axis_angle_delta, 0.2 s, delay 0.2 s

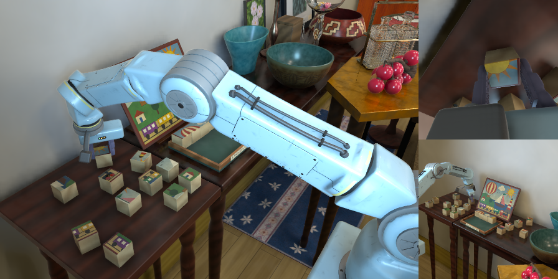R 768 75 35, 14 -10 -99, -56 -83 0, 38. Base. Camera 104 513 595, 47 -68 -57, -82 -58 1

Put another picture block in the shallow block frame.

position: -0.6 -0.2 3.1; rotation: 0.00 0.00 1.00 2.0; gripper: 2.9
base: 0.0 0.0 0.0
